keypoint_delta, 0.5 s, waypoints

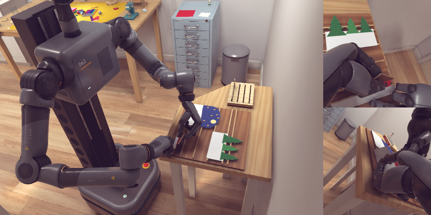R -67 800 636, 29 94 16, 59 -31 75, 0, tips 35 77 94, 29 109 121, 6 40 65, -13 37 59. L 1 732 667, -58 65 -49, -81 -48 33, 1, tips 17 -37 124, 24 -55 125, 6 -54 125, -13 -40 67. Base. Camera 805, -7 65 75, 99 11 0

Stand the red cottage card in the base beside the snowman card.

R488476501498501499499501499t501500500i500501499m500500500r500500500 L513472500505504499498500502t503474488i499511494m500512493r500500495 B500500500
